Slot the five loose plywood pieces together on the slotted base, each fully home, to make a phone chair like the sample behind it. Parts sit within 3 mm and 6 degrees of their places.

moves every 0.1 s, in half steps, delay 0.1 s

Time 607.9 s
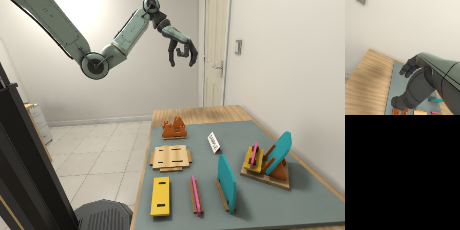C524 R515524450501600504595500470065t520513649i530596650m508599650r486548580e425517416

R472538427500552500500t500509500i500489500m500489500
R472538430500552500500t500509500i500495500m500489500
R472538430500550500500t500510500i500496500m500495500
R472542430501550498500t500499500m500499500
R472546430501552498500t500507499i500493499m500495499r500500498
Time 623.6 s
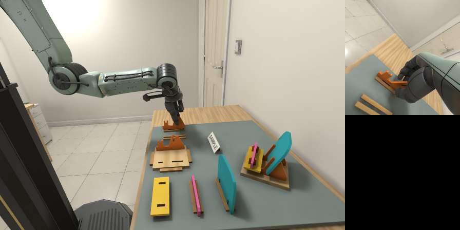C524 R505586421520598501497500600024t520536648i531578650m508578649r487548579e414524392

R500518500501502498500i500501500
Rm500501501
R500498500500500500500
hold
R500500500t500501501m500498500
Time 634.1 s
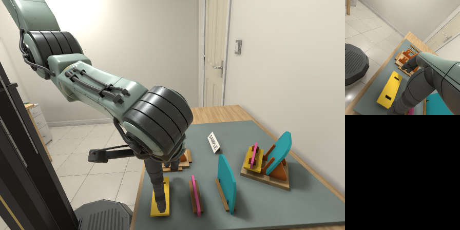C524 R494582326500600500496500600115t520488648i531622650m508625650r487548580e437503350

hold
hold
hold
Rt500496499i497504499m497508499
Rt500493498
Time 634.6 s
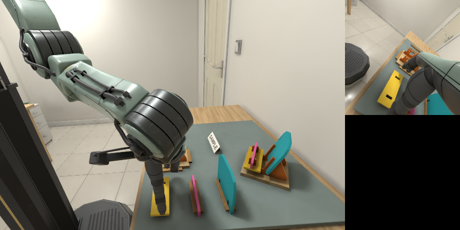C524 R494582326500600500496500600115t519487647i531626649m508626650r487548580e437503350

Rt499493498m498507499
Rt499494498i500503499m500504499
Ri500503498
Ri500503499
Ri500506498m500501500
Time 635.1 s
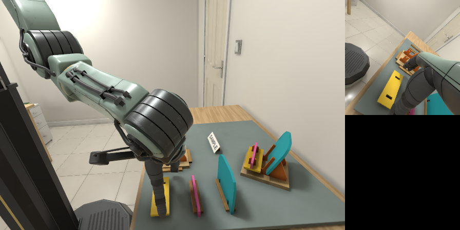C524 R494582326500600500496500600115t519478644i528630647m506635649r487548580e437503350

Ri501508497
hold
Ri501505497
hold
hold
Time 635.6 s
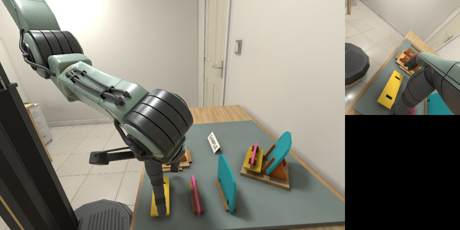C524 R494582326500600500496500600115t519478644i529636645m506636649r487548580e437503350

R497502501i500504498
R494504504i500504498
R491512504502502501500
R491522504i500503498
R494534504i500503498
R497540501
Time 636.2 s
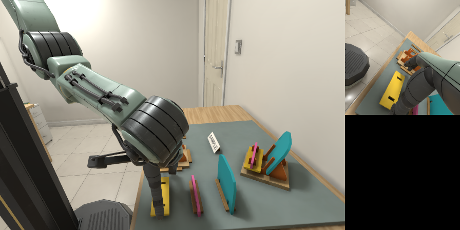C524 R493585327500600501497499600115t519478644i529637644m506636649r487548580e436503350

R500532500i500504498
R500520500i500504498
hold
Ri500503498
R500500500
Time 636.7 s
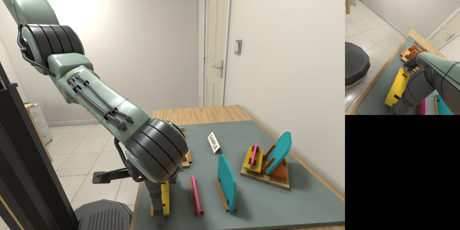C524 R492592327500600501497499600115t519478644i529637644m506636649r487548580e439500347

hold
Ri500504498
Rt501511504i502489505m503488501
R499500502t501514505i502485505m503484501
Rm502487501
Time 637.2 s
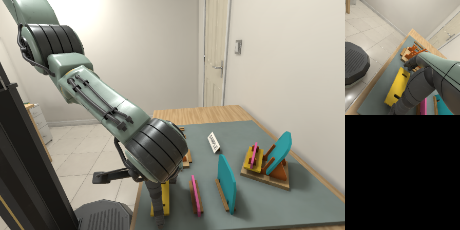C524 R492592327500600501497499600115t519480645i529634646m506633649r487548580e439500347

Rt500508502
Rt500502500i500502499m500495500
Rt501500500m500495500
Rt500506501m499500500
Rt500514503i501500500m500499500r500500499
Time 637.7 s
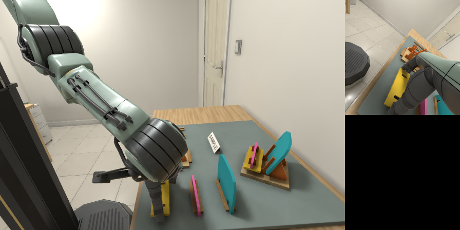C524 R492592327500600501497499600115t519486647i530620651m508619650r487548580e439501348

Rt500522505i500497501m500495501r500500496
Rt500524505i500493502m500490501
Rt500522504i500491502r500500496
Rr500500497
Rt500520503r500500497
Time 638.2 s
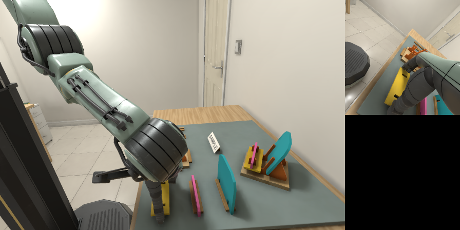C524 R492592327500600501497499600112t519490648i531622650m508621650r487548575e439501347

Rr500500497
R500498500r500501497
R500484500
R502468501500502500500r500501497
R500454504500508500500
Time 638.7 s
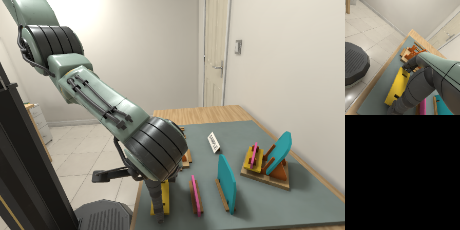C524 R492591327500600501497499600112t519490648i531622650m508621650r487549571e438501348

R498444508500514500500
R497442510500520500500i499491502m500489500r500502499
R499448515500534500500
R498458521502548501500
R497474528502558501500
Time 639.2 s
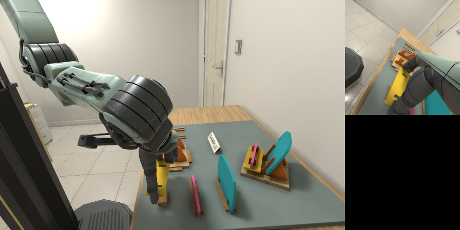C524 R492577329501600500515500599112t519490648i530621650m508621650r487551568e429510355

R496490530502562501500
R495500531500564500500
R498502530500564500500
R498502530501564498500
R498500530501564498500
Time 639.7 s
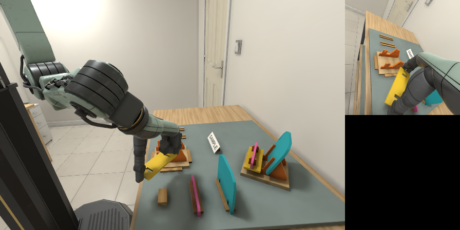C524 R492573337499600500567500574112t519490648i530621650m508621650r487552568e412521369

R498500530501562498500
R498500530499562497500
R496502530498564499500
R498500530498562499500
R499500529498558499500
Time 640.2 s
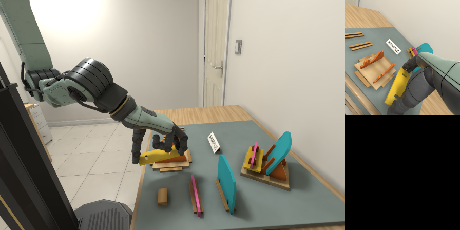C524 R491573345500600500597500523112t519490648i530621650m508621650r487552568e395527386

R498500526500554500500
R499500524501552498500
R499500524498550499500
R497502523498548499500
R497500523500548500500
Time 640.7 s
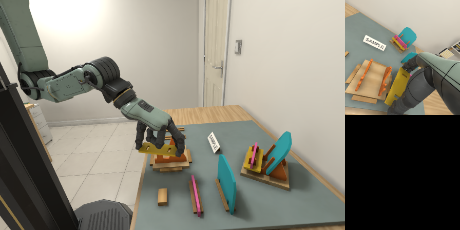C524 R491573352500600500596500471112t519490648i530621650m508621650r487552568e384527394

R500500522500548500500
R500500522500548500500
R499502524500548500500t499519504i500490503m500489501r500500499
R499500524500550500500
R498500526500554500500
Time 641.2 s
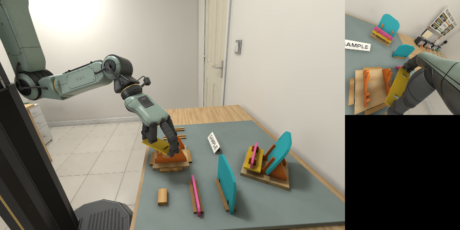C524 R490573358500600499572499431112t519490648i530621650m508620650r487552568e381527394

R500500527502558501500
R502502528501560503500
R501504530501562503500
R500512527502554501500
R499524520502542501500
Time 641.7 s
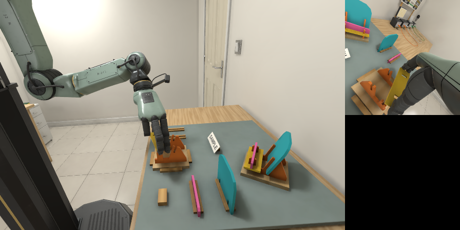C524 R489574366500600499525499403112t518489648i531621651m509620650r487552567e392527393

R498528513501528503500
R499524506501512503500t502520503i499491502
R502514501
R500506500
hold
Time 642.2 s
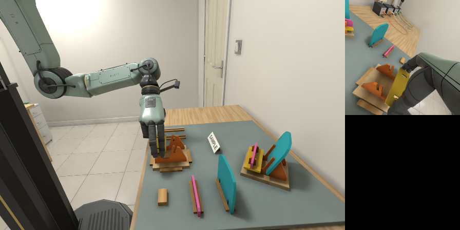C524 R489579369500600499503499400112t519490648i530621651m508620650r487552567e399527394

hold
hold
R503502499501500503500
R503506499499502506500
R502508501
R502508501
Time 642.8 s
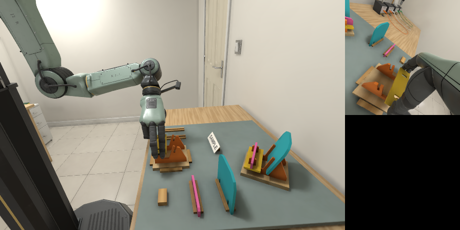C524 R489580369497600499502499400112t520490648i530621651m508620650r487552567e400527394

R500506500
R500504500
hold
hold
R500502500
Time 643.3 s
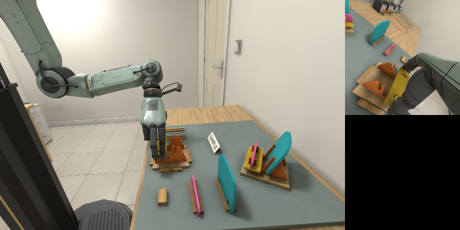C524 R490582369497600499502499400112t520490648i530621651m508620650r487552567e401526394

R500504500t499519503
R498508499
R500510500
R500512500
R500512500
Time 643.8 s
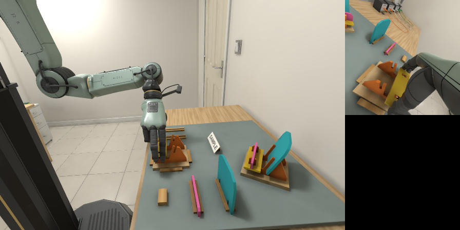C524 R490584369497600499502499400112t519490648i530621651m508620650r487552567e401526394

R500512500
R500510500
R500510500
R500510500
R500510500
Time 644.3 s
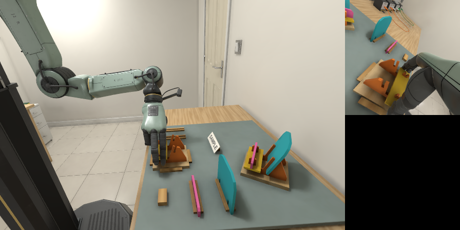C524 R490587369497600499502499400112t519490648i530621651m508620650r487552567e401526394

R500510500
hold
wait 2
R500500500t501512503i500494502m500494501
R500498500t500502500i500499500m500499500
Rt500499500i500501500m500501500
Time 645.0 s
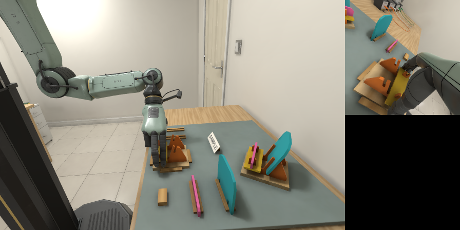C524 R490588369497600499502499400113t519489648i530621650m508620650r487552567e401526394

R500496500
R500492500i500501500m500501500
R500486500t500500501i500501500m500501500
R500474500t500498499m500504500
R500468500t500497499i500501500r500499503
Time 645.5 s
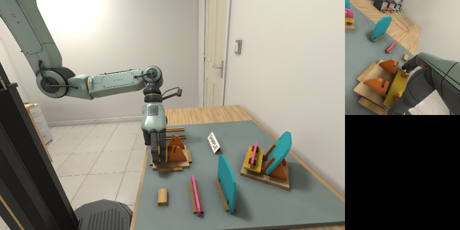C524 R490586369497600499502499400115t519488648i531623650m508622650r487552567e401526394

R500478500t500498500i500502500r500497507
Rt501500501r500497508
Rr500498508
Rr500500505
Ri500501500r500500504
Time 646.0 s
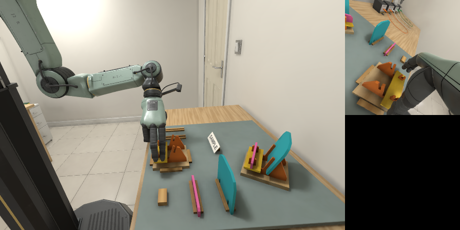C524 R490582369497600499502499400115t520487647i531624649m509626650r487548577e401526394

hold
hold
Rt500501500
hold
R502494496498496499500t500509502i500497501m500497500
R505480489498490499500t500512502i500493501m500493500
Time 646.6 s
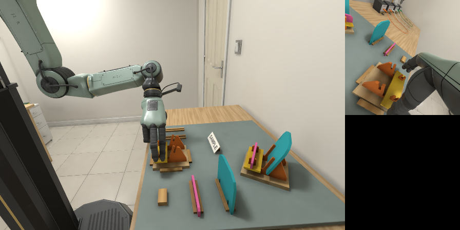C524 R490582369497600499502499400115t520487647i531625649m509626650r487548580e401526394

R513460479500478500500t499514501i500490501m500490500
R520438465500462500500t499512500i500490500m500489500
R527424455501452498500t500510500i500491500m500489500
R529418452501448498500t500509500i500490500m500489500
R531422448501444498500t500510500i500490500m500490500
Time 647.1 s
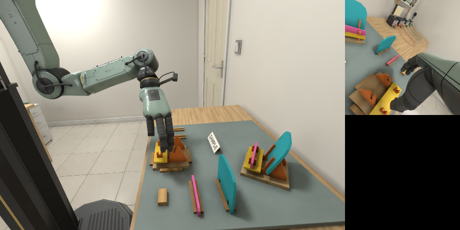C524 R494569362498600498529499404087t519505649i531611650m508612650r487548580e398527392

R533436447501442498500t500511500i500491500m500490500
R533456447500444500500t500510500i500491500m500489500
R533478447498444499500t500509500i500490500m500489500
R533492447499442497500t500508500i500489500m500489500
R531498446501442498500t500508500i500489500m500489500
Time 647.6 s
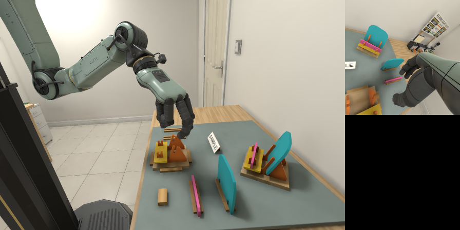C524 R503554347499600498574500433056t519521649i531596651m508595650r487548580e401526388

R531502446501442498500t500509500i500489500m500490500
R533502447501444498500t500503500i500493500m500495500
R532502449502446501500t500503500i500495500m500496500
R528502454502450501500t500503499i500496499m500497499
R522500464501460498500t500501500i500499500m500499500
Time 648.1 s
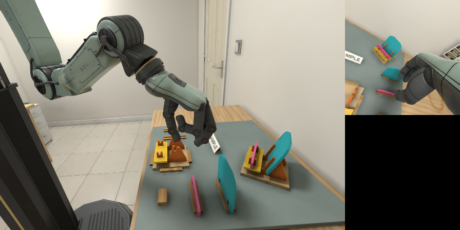C524 R513554333500600499598500481033t519529649i531582651m508582650r487548580e412523377

R513500478501476498500t500501500
R505506489500488500500i500501500
R501516498
R502530501
R502548501
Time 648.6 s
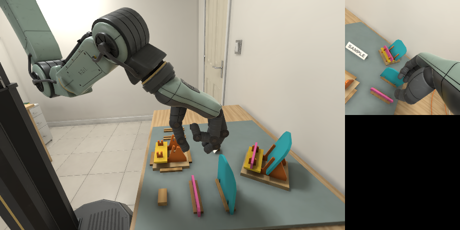C524 R516556327500600500600500503030t519531649i531580650m508581650r487548580e418520370

R500564500
R499572502
R499572502
R499564502
R498550499
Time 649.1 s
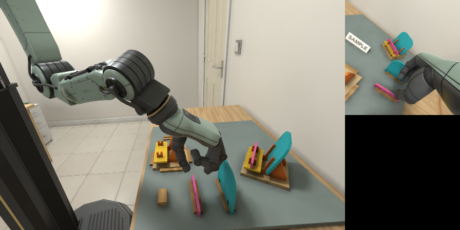C524 R516573327500600500600500503030t519531649i531581650m508581650r487548580e417521371

R498534499
R500518500
hold
hold
R500500500
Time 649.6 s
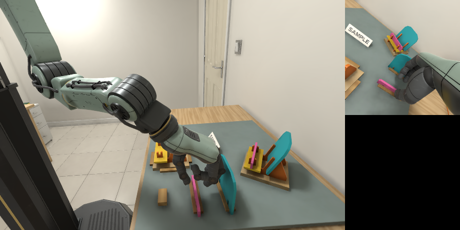C524 R516581327500600500600500503030t519531649i531581650m508581650r487548580e416521371

hold
R499506502t500502500i500499500m500499500
R498520504t500506499i500497499m500497499r500500499
R497534505t500501500i500499500m500499500r499500500
R498538504502498501500t500501500i500499500m500499500r500500501
R499534502t500499500r500500501
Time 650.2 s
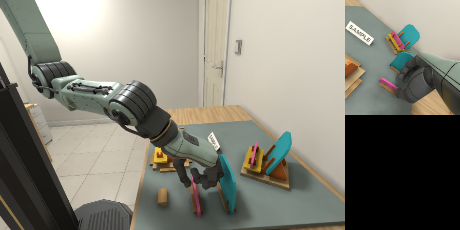C524 R516585328500600500600500503025t519535648i531579650m508579649r487548579e416521372

R500526500
R500518500
R500508500
hold
hold
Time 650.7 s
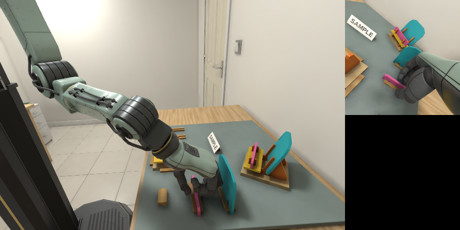C524 R516592328500600500600500504026t519534648i531579650m508579650r487548580e417520371

Ri500499500m500499500
Rt500504500i500496500m500495500
Ri500495500
Rt500504500i500495500m500495500
Rt500503500i500495500m500495500
Rt500503500i500495500m500495500
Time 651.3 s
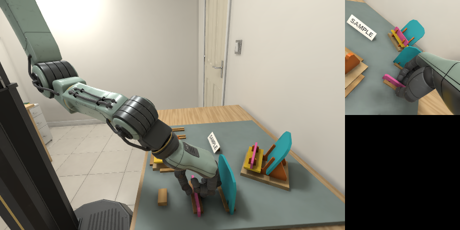C524 R516592328500600500600500504016t520538648i531573650m508573650r487548580e417520371

Rt500503500i500495500m500495500
Rt500504500i500495500m500495500
Ri500495500m500495500
Rt500504500i500495500m500495500
Rt499500500i500498500m500499500
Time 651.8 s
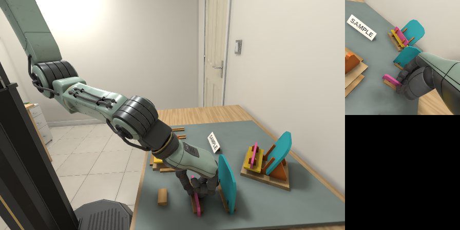C524 R516592328500600500600500504004t520542649i531566650m509566650r487548580e417520371

Rt500506498i499497498m499498498r500500498
Rt501513495i499495497m499495496r500500496
Rt502518494i498493497m499492496
Rr500500496
Rt502515495i498492497r500500497
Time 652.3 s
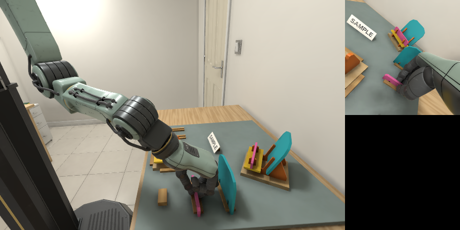C524 R516592328500600500600500504001t520545648i531565650m508565649r487548576e417520371

R500498500r500500497
R500488500r500501497
R497472501
R495446506r500501497
R489426517501502498500
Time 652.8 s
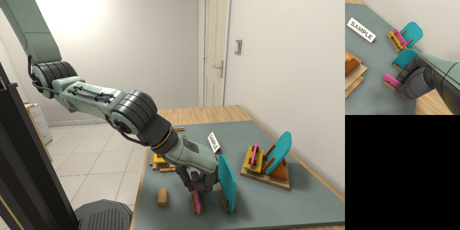C524 R516587328500600500600500504001t520545648i530565650m508565649r487549572e416521371

R478422536r500501497
R465428556500502500500
R457448572499502497500
R450472582r500502499
R447490587501502498500
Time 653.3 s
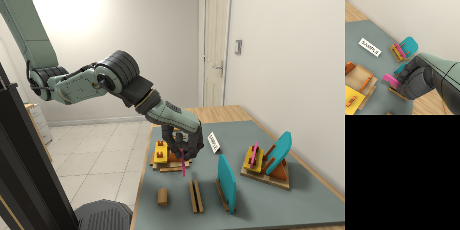C524 R507569342503600499600497501001t520545648i530565650m508565649r487550568e406525380

R448498586501504498500
R449504584501504498500
R451508580502502496500
R458520566
R469532549503502499500
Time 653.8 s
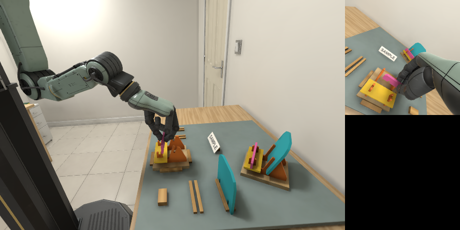C524 R493570364506600499600494499001t520545648i530565650m508565649r487552568e384527394

R483530529
R495522511
R499512502
hold
R500500500
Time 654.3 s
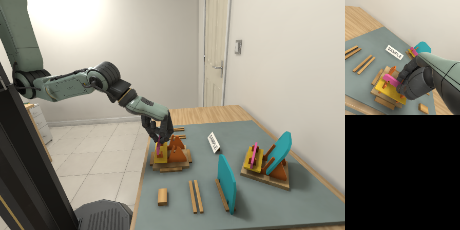C524 R490576369506600500600494498001t520545648i530565650m508565649r487552568e377527397

hold
hold
R499502502498494499500
R498506504497488501500
R498508504499490502500
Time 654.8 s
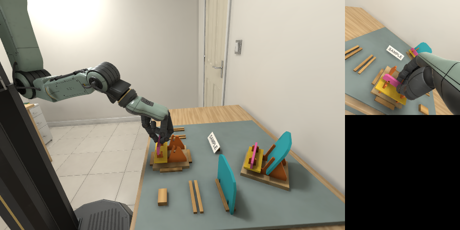C524 R489576369506600499600494501001t520545648i530565650m508565649r487552568e376527397

R499508502
R500510500500498500500
R500514500
R500514500
R498514499
